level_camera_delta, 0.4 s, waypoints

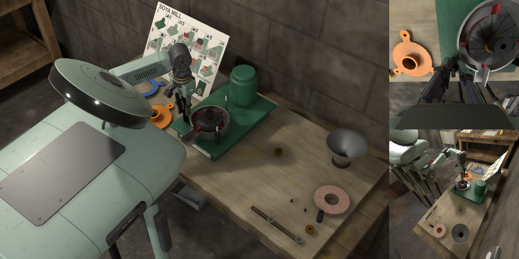R -91 1130 1190, 0 100 -1, 71 -1 -71, 17. Base. Camera 1285, -4 72 69, 100 5 0

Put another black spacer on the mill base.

R500509500500500500483 B500500500
